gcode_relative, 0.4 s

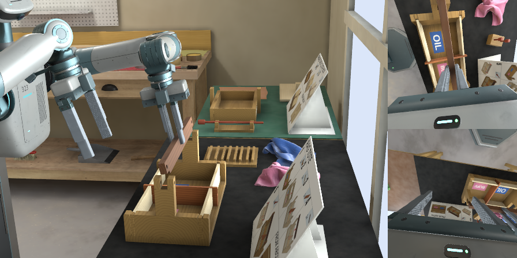R 461 -401 1145, 31 0 -95, 0 100 0, 128. L 592 -93 1044, 21 0 -98, 98 -2 21, 17. Base. Camera 865 -1544 1559, -14 94 -31, 99 14 -3

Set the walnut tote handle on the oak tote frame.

T2 G91 G1 X-0.8 Y-0.3 Z-10.5 A0.0 B0.0 C0.0 S0.0
